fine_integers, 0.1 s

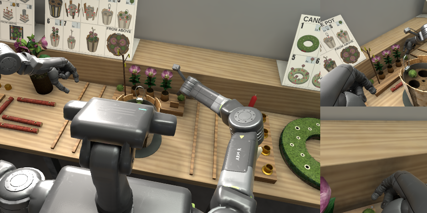R 720 -84 951, 29 41 -87, 82 -57 0, 23, tips 15 20 124, 15 74 125, 6 43 74, -10 40 66, -21 39 59. L 418 289 1177, 4 -39 -92, -95 28 -16, 22, tips 15 -21 124, 15 -73 126, 6 -43 74, -10 -40 66, -21 -39 60. Base. Camera -194 -88 1796, 68 8 -73, 17 -98 6
72024,-8417,95055,-25031,-13051,-6693,2318,1518,2040,12423,1517,7388,12520,597,4328,7368,-983,4013,6594,-2108,3932,5916,41836,28928,117687,16977,-23456,5100,2152,1514,-2148,12440,1491,-7290,12580,618,-4310,7427,-980,-4006,6619,-2114,-3883,5969,0,0,0

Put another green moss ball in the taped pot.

72118,-8464,93298,-25033,-13046,-6707,2483,1519,1856,12424,1514,7471,12520,635,4401,7400,-1025,4019,6589,-2076,3953,5918,41867,28936,117678,16978,-23454,5096,2129,1505,-2159,12440,1480,-7236,12574,609,-4327,7456,-983,-4010,6593,-2088,-3875,5975,5,-1,-1
